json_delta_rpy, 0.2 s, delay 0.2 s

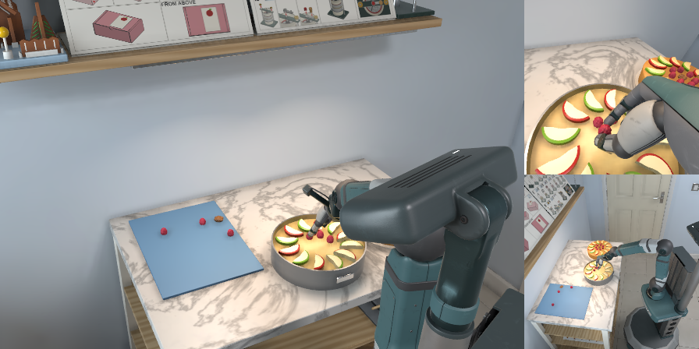R 456 -267 102, 42 22 -88, 29 -95 -10, 7, tips 15 30 124, 16 60 125, 6 44 72. Base. Camera -200 635 894, 59 -63 -50, -72 -69 1

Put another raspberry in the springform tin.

{"arm": {"position": {"x": -6.3, "y": -4.4, "z": -1.2}, "rotation": {"roll": 0.3, "pitch": 0.3, "yaw": -0.9}, "grip": 0.04}}
